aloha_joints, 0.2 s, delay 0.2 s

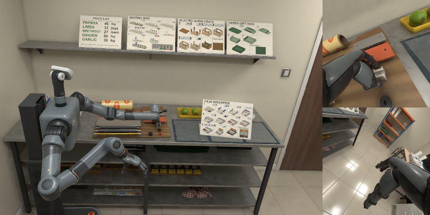R joints 1 65 1 138 48 -83 43, 489 -304 187, 0 0 -100, 100 -1 0, 96, tips 17 -13 122, 29 106 123, 6 107 125, -18 107 121. L joints 45 31 -15 47 1 -86 110, 691 498 42, 25 1 -97, 20 -98 5, 20, tips 17 -21 124, 26 -71 125, 6 -44 75, -13 -40 67. Torso joints 676. Base. Camera 493 -1433 1131, 10 90 -43, 99 -8 6
[0.783, 0.536, -0.261, 0.822, 0.009, -1.498, 1.915, 0.21, 0.017, -0.021, 0.124, 0.026, -0.071, 0.125, 0.006, -0.044, 0.075, -0.013, -0.040, 0.067, 0.022, 1.141, 0.015, 2.407, 0.844, -1.446, 0.753, 1.00, 0.017, -0.013, 0.122, 0.029, 0.106, 0.123, 0.006, 0.107, 0.125, -0.018, 0.107, 0.121, 0.676, 0.000, 0.000, 0.000]

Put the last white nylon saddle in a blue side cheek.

[0.784, 0.536, -0.261, 0.822, 0.010, -1.499, 1.915, 0.12, 0.017, -0.027, 0.124, 0.026, -0.063, 0.125, 0.006, -0.044, 0.075, -0.013, -0.041, 0.066, 0.022, 1.141, 0.015, 2.407, 0.844, -1.446, 0.753, 1.00, 0.017, -0.013, 0.122, 0.029, 0.106, 0.124, 0.006, 0.107, 0.125, -0.018, 0.107, 0.121, 0.676, 0.000, 0.000, 0.000]
